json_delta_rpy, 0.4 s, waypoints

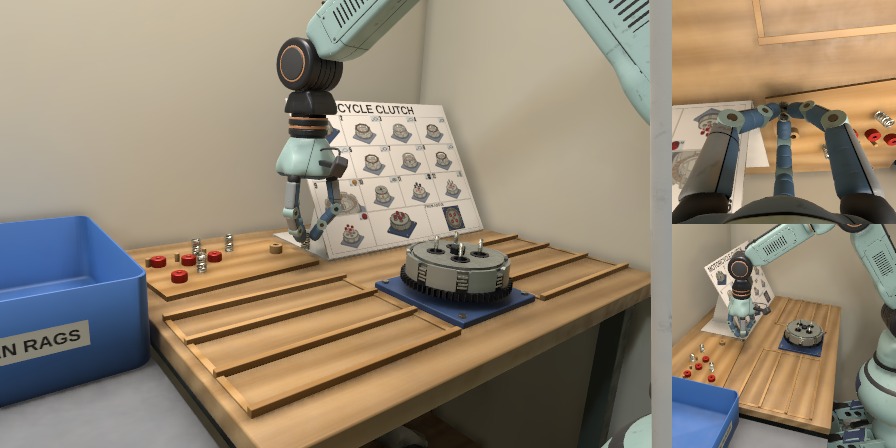R 469 169 60, 0 0 -100, 44 90 0, 11, tips 0 -13 146, 12 7 146, -12 7 146. Base. Camera -197 486 258, 85 -47 -24, -48 -88 4

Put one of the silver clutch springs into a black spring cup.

{"arm": {"position": {"x": -104.8, "y": -86.9, "z": 48.7}, "rotation": {"roll": -0.1, "pitch": 0.3, "yaw": -4.0}, "grip": 0.00, "thumb": {"thumb_x": 0.0, "thumb_y": 3.7, "thumb_z": -1.1}, "index": {"index_x": -5.1, "index_y": -2.4, "index_z": -2.6}, "middle": {"middle_x": 5.3, "middle_y": -3.6, "middle_z": -1.9}}, "base": {"forward": -0.1, "left": 0.0, "turn_left": 0.0}}
